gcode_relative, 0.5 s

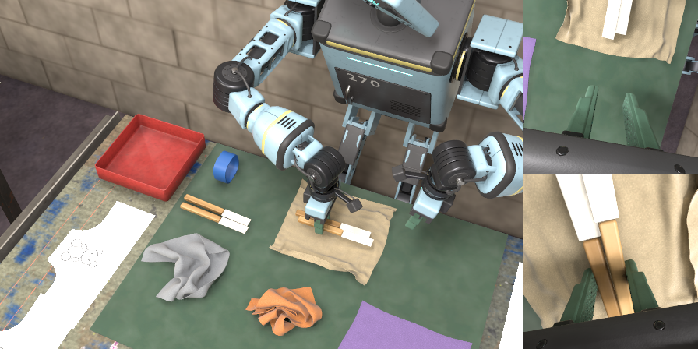R 510 0 886, -2 1 -100, 100 3 -2, 33. L 503 210 1015, -2 -24 -97, -100 0 2, 30. Base. Camera 1405 322 2158, -58 -31 -75, -44 90 -3

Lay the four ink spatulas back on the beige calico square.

T1 G91 G1 X0.1 Y-0.1 Z-10.3 A0.0 B0.0 C0.0 S28.1
